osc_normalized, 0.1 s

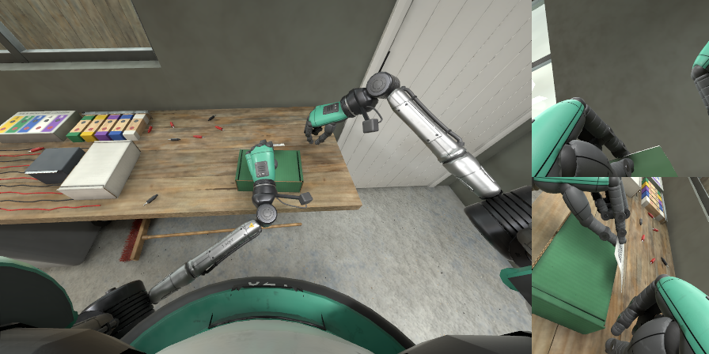R 529 -150 140, 14 0 -99, 21 98 3, 0, tips 15 37 125, 16 56 125, 6 43 74, -10 40 66, -21 39 60. L 497 -8 147, 92 -11 -36, -38 -25 -89, 0, tips 15 -41 123, 17 -50 125, 7 -45 63, -10 -43 56, -22 -41 51. Base. Head 1 51. Camera 96 1 530, 59 1 -81, 1 -100 0

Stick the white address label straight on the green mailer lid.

[0.000, 0.000, 0.000, 0.000, 0.000, 0.000, 1.00, 0.000, 0.000, 0.000, 0.000, 0.000, 0.000, 0.000, 0.000, 0.000, 0.000, 0.000, 0.000, 0.000, 0.000, 0.000, -0.051, 0.002, -0.042, 0.000, 0.000, 0.000, 1.00, 0.000, 0.000, 0.000, 0.000, 0.000, 0.000, 0.000, 0.000, 0.000, 0.000, 0.000, 0.000, 0.000, 0.000, 0.000, 0.000, 0.000, 0.000, 0.000, 0.000]
